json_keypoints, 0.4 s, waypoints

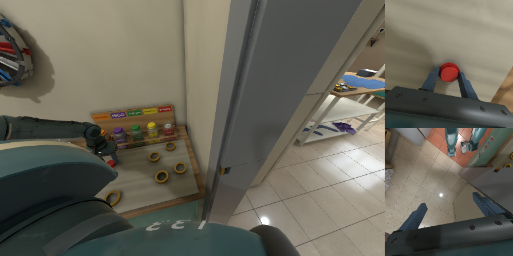R 348 -230 1291, 0 0 -100, 0 100 0, 110. L 243 578 849, -1 0 -100, -67 74 1, 46. Base. Head 29 40. Camera 104 40 1392, 67 37 -64, 48 -88 0
{"right": {"points": [348.2, -229.5, 1410.7, 348.2, -294.5, 1290.7, 348.4, -164.5, 1290.8]}, "left": {"points": [244.0, 577.2, 969.1, 220.4, 602.3, 849.5, 264.9, 553.2, 848.8]}, "base": [0.0, 0.0, 0.000], "head": [0.498, 0.701]}

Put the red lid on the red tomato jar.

{"right": {"points": [348.3, -229.3, 1410.8, 348.3, -294.3, 1290.8, 348.6, -164.3, 1290.8]}, "left": {"points": [243.6, 577.8, 968.2, 226.0, 596.6, 848.4, 259.0, 560.1, 848.0]}}
